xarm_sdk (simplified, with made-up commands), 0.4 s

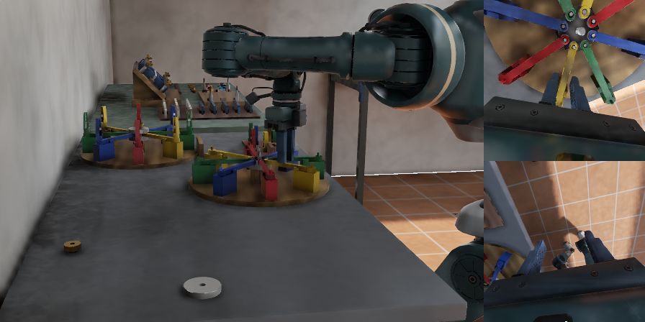R 499 -235 178, 1 0 -100, -46 -89 0, 69. L 422 160 83, 0 0 -100, 29 -96 0, 21. Base. Camera -636 1100 427, 77 -59 -24, -61 -79 0
right.set_servo_cartesian([499.2, -235.1, 177.8, -179.9, -0.6, -27.7])
right.set_gripper_position(534)
left.set_servo_cartesian([422.0, 160.2, 83.3, 179.9, 0.2, 16.9])
left.set_gripper_position(161)
base.move(0.0, 0.0, 0.0)

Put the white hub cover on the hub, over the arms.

right.set_servo_cartesian([499.0, -235.1, 178.0, -179.9, -0.7, -27.7])
left.set_servo_cartesian([375.8, 223.1, 105.1, 179.9, 0.2, 26.5])
left.set_gripper_position(470)
base.move(0.0, -0.1, 0.0)
